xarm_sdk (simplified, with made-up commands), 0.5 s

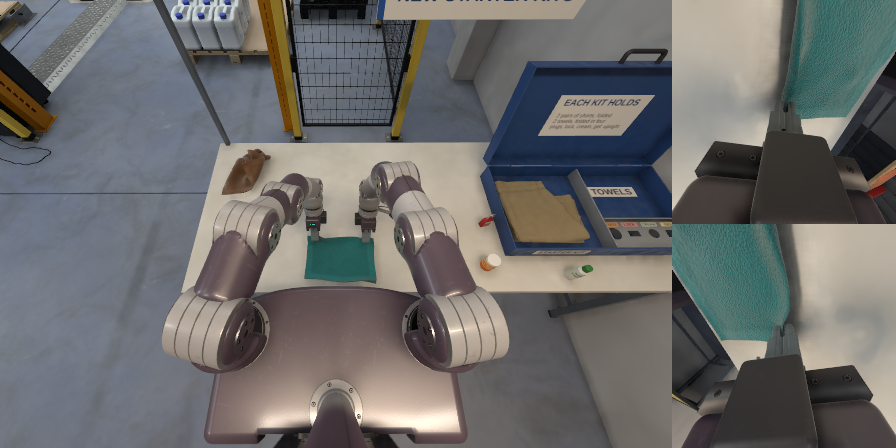R 438 -115 832, -36 0 -93, 93 0 -36, 4. L 445 78 832, -34 0 -94, -94 1 34, 4. Base. Head 0 62. Camera 9 0 1763, 47 0 -88, 0 -100 0
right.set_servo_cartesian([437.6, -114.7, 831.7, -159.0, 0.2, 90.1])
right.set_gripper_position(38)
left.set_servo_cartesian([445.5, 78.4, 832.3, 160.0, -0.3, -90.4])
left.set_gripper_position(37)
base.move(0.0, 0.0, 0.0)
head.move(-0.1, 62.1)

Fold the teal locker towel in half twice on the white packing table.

right.set_servo_cartesian([450.9, -114.8, 825.0, -159.0, 0.2, 90.1])
right.set_gripper_position(0)
left.set_servo_cartesian([458.3, 78.0, 826.6, 160.1, -0.3, -90.4])
left.set_gripper_position(0)
base.move(-0.2, 0.0, 0.0)
